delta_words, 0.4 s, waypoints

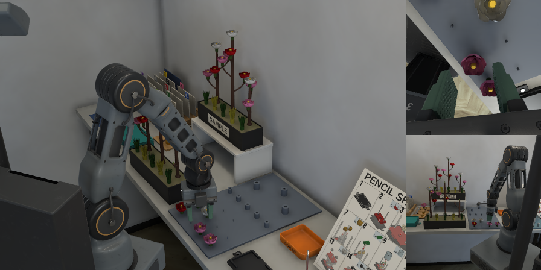R -42 935 1234, -1 100 0, 99 1 17, 48. Camera 1816, -2 48 88, 100 3 0

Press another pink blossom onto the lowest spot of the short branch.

R down 14 near 4 tipaway 0
